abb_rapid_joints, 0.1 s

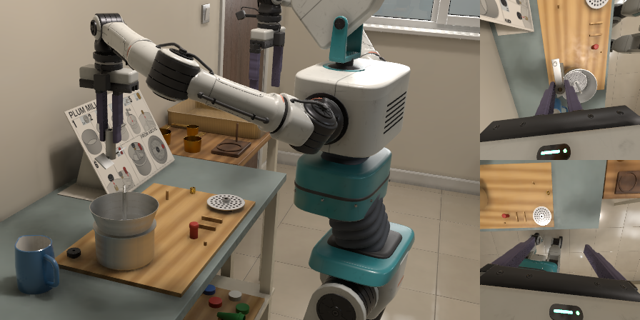R joints 134 38 -97 109 129 -98 72, 346 -141 356, 0 0 -100, 0 -100 0, 128. L joints 121 44 -109 76 -70 98 -48, 526 317 289, 1 0 -100, -97 -23 -1, 23. Torso joints 380. Base. Camera -384 1357 738, 44 -83 -34, -87 -49 5
T_ROB_R: MoveAbsJ [133.6,37.9,-96.9,108.7,129.1,-98.1,71.5], vmax, fine, tool0;
T_ROB_R: g_MoveTo 128.0;
T_ROB_L: MoveAbsJ [120.6,44.3,-109.2,75.5,-70.2,97.8,-47.9], vmax, fine, tool0;
T_ROB_L: g_MoveTo 23.2;
Set_torso [379.9];
Set_base [0.0,0.0,0.0];

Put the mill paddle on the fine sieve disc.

T_ROB_R: MoveAbsJ [133.6,37.8,-96.9,108.7,129.1,-98.1,71.6], vmax, fine, tool0;
T_ROB_L: MoveAbsJ [126.1,52.7,-111.1,84.5,-69.6,100.4,-46.3], vmax, fine, tool0;
T_ROB_L: g_MoveTo 0.3;
Set_base [-0.1,0.0,0.0];
